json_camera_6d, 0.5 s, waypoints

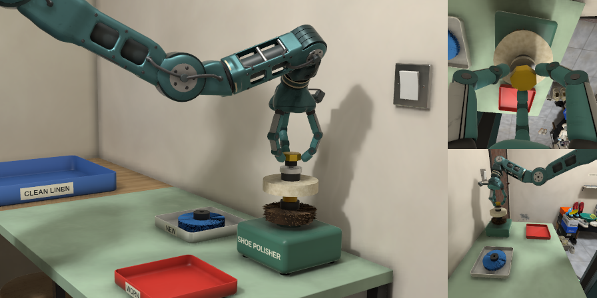R 144 10 1362, -1 99 17, 23 16 -96, 44, tips 0 -30 152, 27 15 152, -25 15 152. Base. Camera 479, 1 -99 -17
{"arm": {"position": [0.144, 0.010, 1.362], "rotation": [0.972, -0.026, 0.234, 0.235, 0.165, -0.958], "gripper": 0.044, "thumb": [0.000, -0.030, 0.152], "index": [0.027, 0.015, 0.152], "middle": [-0.025, 0.015, 0.152]}, "base": [0.000, 0.000, 0.000]}

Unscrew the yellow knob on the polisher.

{"arm": {"position": [0.143, 0.010, 1.362], "rotation": [0.736, 0.125, -0.665, -0.677, 0.113, -0.727], "gripper": 0.051, "thumb": [0.000, -0.034, 0.152], "index": [0.030, 0.017, 0.152], "middle": [-0.028, 0.017, 0.152]}, "base": [0.000, 0.000, 0.000]}
